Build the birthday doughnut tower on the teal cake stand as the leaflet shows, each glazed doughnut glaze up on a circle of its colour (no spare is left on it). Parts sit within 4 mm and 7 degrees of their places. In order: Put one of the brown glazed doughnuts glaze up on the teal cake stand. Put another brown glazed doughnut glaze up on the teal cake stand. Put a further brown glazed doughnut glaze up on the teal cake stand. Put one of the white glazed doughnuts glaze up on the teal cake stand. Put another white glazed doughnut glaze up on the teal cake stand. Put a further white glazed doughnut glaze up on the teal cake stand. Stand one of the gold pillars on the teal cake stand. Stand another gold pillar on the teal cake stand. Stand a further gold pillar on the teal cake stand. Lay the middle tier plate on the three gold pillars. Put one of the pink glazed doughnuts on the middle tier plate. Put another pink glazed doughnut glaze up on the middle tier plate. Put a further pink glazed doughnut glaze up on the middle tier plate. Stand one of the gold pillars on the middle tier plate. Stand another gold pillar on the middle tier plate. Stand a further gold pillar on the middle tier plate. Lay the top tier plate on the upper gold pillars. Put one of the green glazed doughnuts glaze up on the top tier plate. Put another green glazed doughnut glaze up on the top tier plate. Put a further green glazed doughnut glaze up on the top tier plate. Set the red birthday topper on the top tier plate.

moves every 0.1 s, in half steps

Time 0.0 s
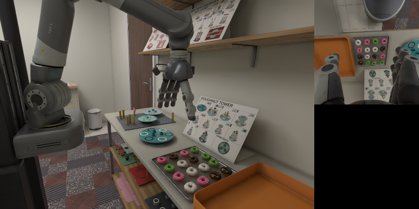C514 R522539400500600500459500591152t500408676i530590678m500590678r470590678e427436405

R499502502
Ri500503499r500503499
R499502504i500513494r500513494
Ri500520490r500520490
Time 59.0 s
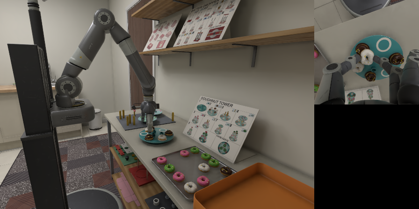C514 R488596494501600500482500598035t500470675i530620662m500528678r470619662e433446485

R449514572e473494538
R467518550e486500532
R480520530e497504518
R493512512502502501500e499502504
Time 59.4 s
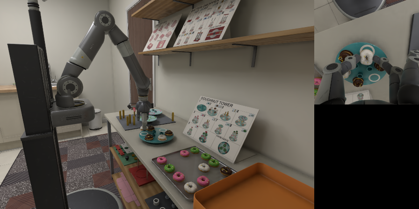C514 R480600506501600500483500598035t500470675i530620662m500528678r470622659e431447492

Re497498498
R500502500
hold
R501504498
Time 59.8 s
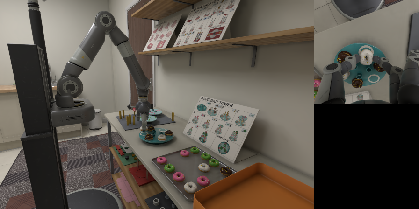C514 R479600506500600501483499599035t500470675i530620662m500528678r470622659e431447492

R500510497
R498520499497500500500
R500526500
R502528501
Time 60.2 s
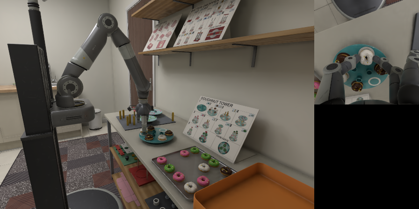C514 R479604506500600499483501599035t500470675i530620662m500528678r470622659e433449494

R501526498
R500520500
R499512502
hold
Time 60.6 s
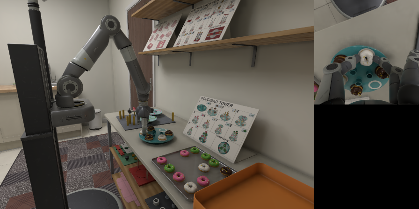C514 R479607506500600499483501599035t500470675i530620662m500528678r470622659e436451495

hold
hold
Ri500505496
Rt500497500m500502500r500502498
Rt500492500m500508500
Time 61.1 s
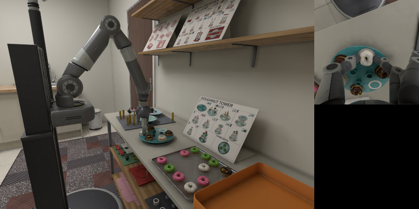C514 R479607506500600499483501599035t500469675i530623659m500528678r470622659e436451495

Rt500489500i500502498m500511500r500503497
hold
Rr500504496
hold
Rm500501500r500504496
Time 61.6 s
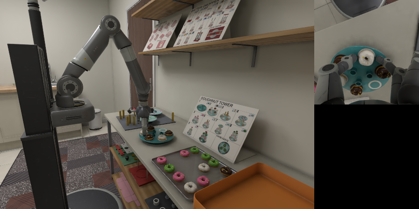C514 R479607506500600499483501599056t500459675i530624657m500539678r470622660e436451495

R500500500r500503497
R500488500
R501474498
R507468490
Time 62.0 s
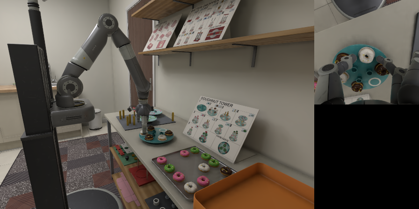C514 R480604506500600499483501599057t500459675i530624657m500539678r470621660e434449494

R517470481500498500500r500503497
R538476461500496500500
R554482440500496500500
R562490429500492500500r500503497
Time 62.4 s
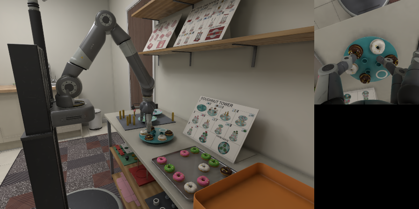C514 R489598496500600500480500598057t500459675i530624657m500539678r470620661e434447488

R567494426500490500500
R570496425500490500500r500503497
R570498425500490500500r500503497
R570500423500490500500r500503497
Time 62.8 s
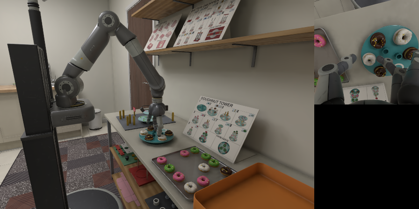C514 R504596479500600500472500596057t500459675i530624657m500539678r470618663e442451479

R570500423498490499500r500503497
R570502425498490499500r500503497
R569504424498490499500
R569506424498492499500r500505496e534530468
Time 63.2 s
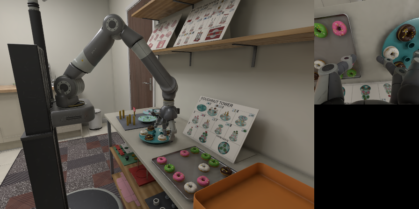C514 R520597462500600500465500594057t500459675i530624657m500539678r470615665e450457470

R570506423500492500500r500506495e536532470
R569506424500490500500
R569508424500490497500r500505496
R569510424500490497500r500505496
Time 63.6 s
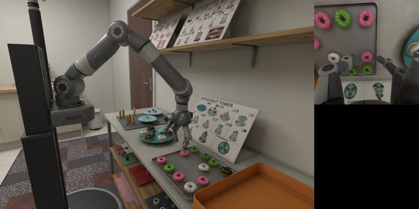C514 R535598445500600500458500591057t500459675i530624657m500539678r470621661e459466462

R569510424498490499500r500505496
R570514425498490499500r500503497
R569516427500490497500
R564518430500492497500
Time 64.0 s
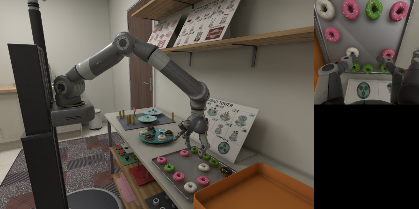C514 R550600428500600500451500587057t500459675i530624657m500539678r470624657e468479452

R556522437500494497500
R539524457
R522522474
R510512490
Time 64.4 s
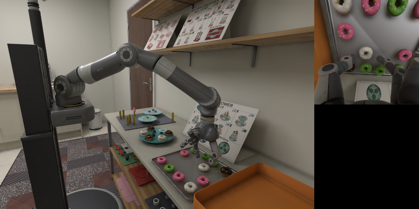C514 R557604420500600500449500586057t500459675i530624657m500539678r470624657e473492446

hold
hold
R499502502500500500500
hold
R500502500
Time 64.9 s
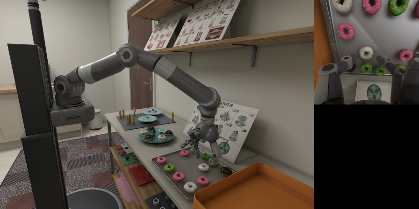C514 R558605420500600500449500586057t500459675i530624657m500539678r470625657e473492446

R500502500
R500512500
R500524503
R500534503
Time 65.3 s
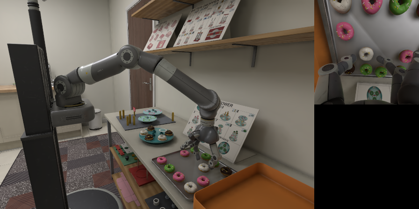C514 R558607420500600500449500586057t500459675i530624657m500539678r470625657e474494445

R500536503
R500532500
R500526500
R500514500
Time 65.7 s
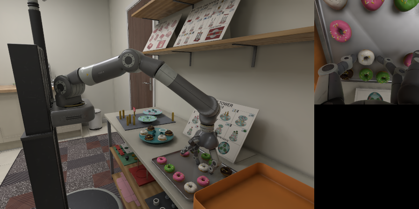C514 R558614420500600500449500586057t500459675i530624657m500539678r470625657e475498445

hold
hold
Rt500508500m500492500
Rt500501500m500498500
Rt500503500i500495504m500495499r500495504
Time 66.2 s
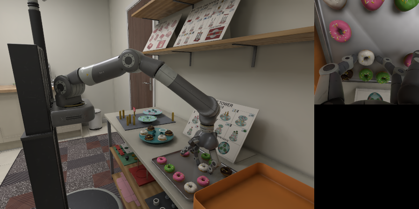C514 R558614420500600500449500586050t500462675i530624657m500535678r470625657e475498445

Rt500503500i500493506m500496499r500493506
Rt500503500i500501499m500497500r500501499
Rt500504500m500497501
Rt500504500m500497501
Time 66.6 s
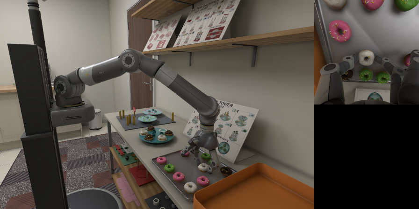C514 R558614420500600500449500586045t500464675i530622659m500532678r470623659e475498445

Rt500501500m500501500
Rt500503500i500498502m500495499r500498502
Ri500493506r500494505
Rr500493506
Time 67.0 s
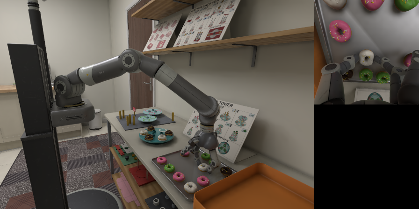C514 R558614420500600500449500586040t500467676i530622659m500530678r470622659e475498445

Rt500502500i500493506m500496500r500492506
Rt500503500i500494504r500493506
Ri500496503r500494505
R499494502m500497499
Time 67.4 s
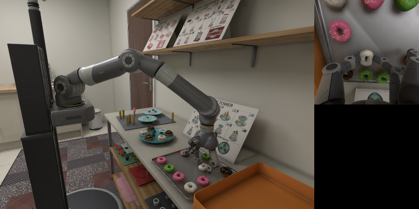C514 R558614420500600500449500586035t500468676i530614666m500527678r470614666e475498445

R500478500t500502500i500498501r500501499
R497466508i500499500m500498500r500504497
R490464520i500502498m500499500
R480468543500502500500i500505497r500503497e486450532
